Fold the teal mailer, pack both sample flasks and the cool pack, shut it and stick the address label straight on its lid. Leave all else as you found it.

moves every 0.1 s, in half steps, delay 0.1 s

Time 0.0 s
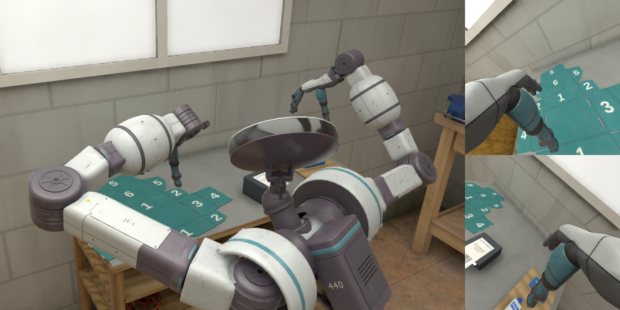C526 R583668688501600500419500559119t521486652i530630654m506630655e665690617 L453692597500600500581500441119t522514652i530370654m506370654e410648486

hold
R500494500e491506506 L500492500e494526508
R501480499e482506513 L503476500e496562521
R500460500e476496518 L501460501501500501500e501580530
R499450499e473482521 L501450501e508576534
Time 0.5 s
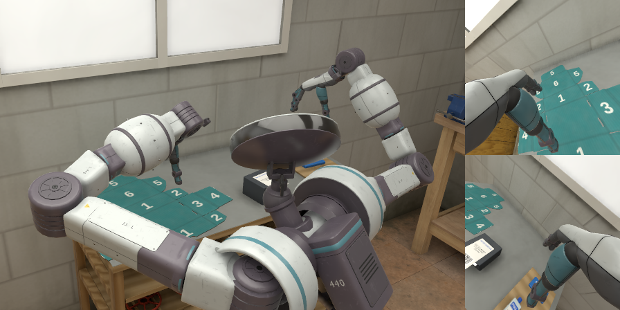C526 R583665687500600501419500559119t521486652i530630654m506630655e663691618 L453689597500600500581500441119t522514652i530370654m506370654e409653487

R499446499500500500500e472478522 L500446500e515570535
R500454500e474478517 L500456500e520560534
R497464503e479480513 L499468501e525556531
R497482503e480492508 L499484501e522546523
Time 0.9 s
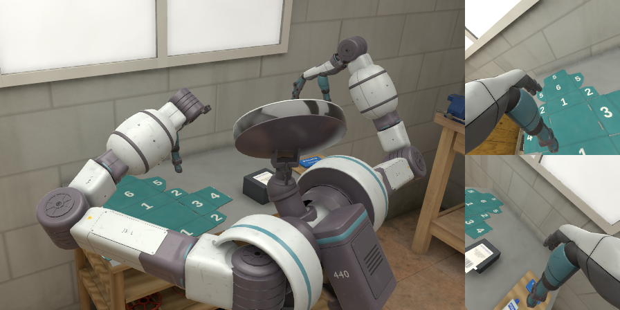C526 R583655687500600501419500559119t521486652i530630654m506630655e658687622 L453679597500600500581500441119t522514652i530370654m506370654e412667494

Re483502508 Le514530514
hold
hold
hold
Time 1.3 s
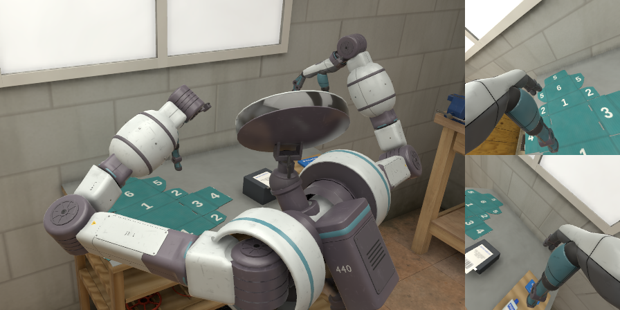C526 R583654688500600501419500559119t521486652i530630654m506630655e655686624 L453678597500600500581500441119t522514652i530370654m506370654e415673497

L500498500499500499500
L500500500 B499500499
B493503491
R500500500 B481508476
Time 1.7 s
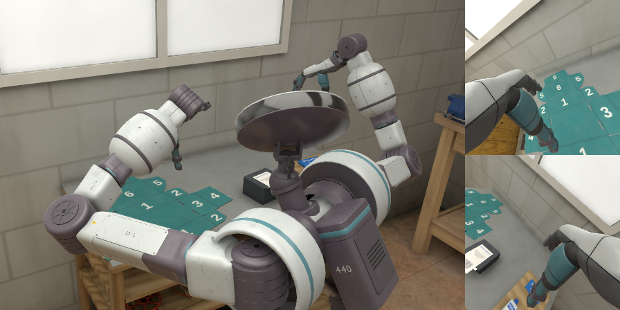C526 R583653688500600501419500559119t521486652i530630654m506630655e655686623 L453678597500600499581499441119t522514652i530370654m506370654e415673497

B467515457
B455521442
B448525433
B445527429
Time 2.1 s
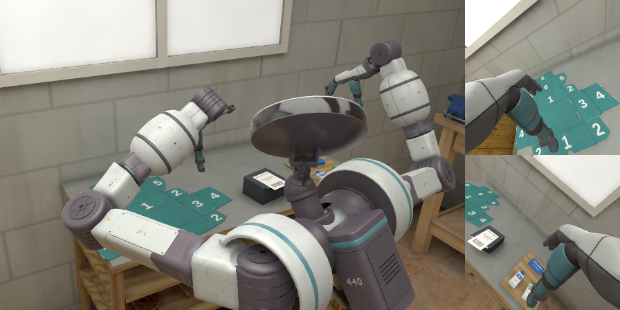C526 R617654671501600500427500569119t521486652i530630654m506630654e676686603 L477678598501600499573499431119t522514652i530370654m506370654e424673503

B447527431
B453524438
B462518450
R496502504499500499500 B474512465
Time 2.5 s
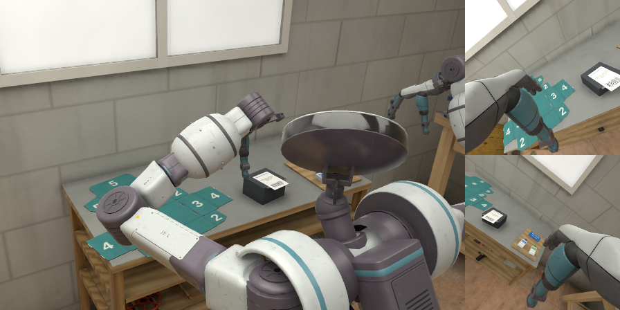C526 R663653637500600501441499581119t521486652i530630654m506630654e709686559 L512677591500600499559500419119t522514652i530370654m506370654e442673509

B488505483
hold
hold
hold
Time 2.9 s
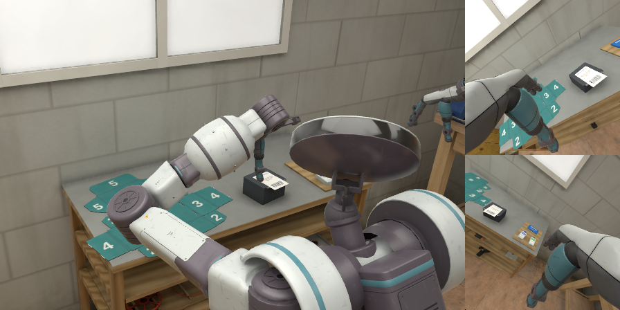C526 R673653629500600501445500584119t521486652i530630654m506630654e718686543 L519678590500600500555500416119t522514652i530370654m506370654e449673510

hold
hold
hold
hold
